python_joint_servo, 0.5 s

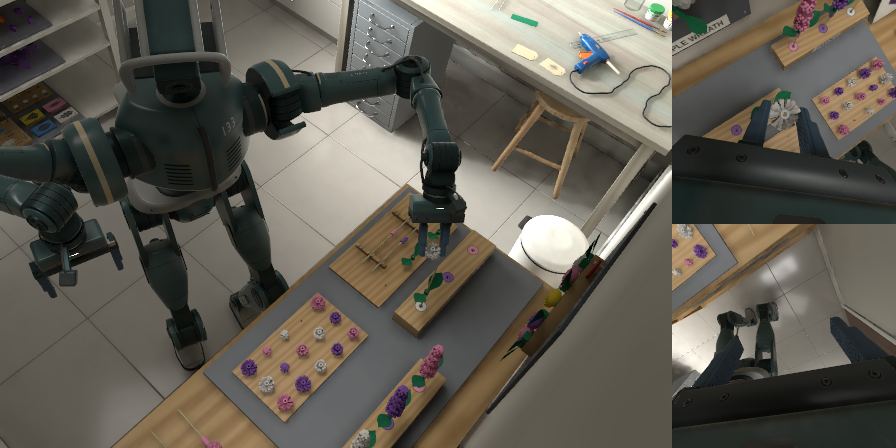R joints -2 122 30 117 -49 97 -141, 313 -314 385, 0 0 -100, 0 -100 0, 110. L joints 111 72 -99 100 -82 68 1, 525 342 284, 46 -24 -85, -47 -88 0, 33. Torso joints 377. Base. Camera 980 -279 1369, -46 35 -82, 51 85 8
right.servo_j([-0.027, 2.127, 0.525, 2.039, -0.854, 1.692, -2.467])
right.gripper.move(0.110)
left.servo_j([1.933, 1.250, -1.732, 1.748, -1.438, 1.181, 0.016])
left.gripper.move(0.033)
torso.move(0.377)
base.move(0.000, 0.000, 0.000)

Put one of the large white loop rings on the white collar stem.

left.servo_j([1.857, 1.204, -1.740, 1.662, -1.444, 1.101, -0.036])
left.gripper.move(0.030)
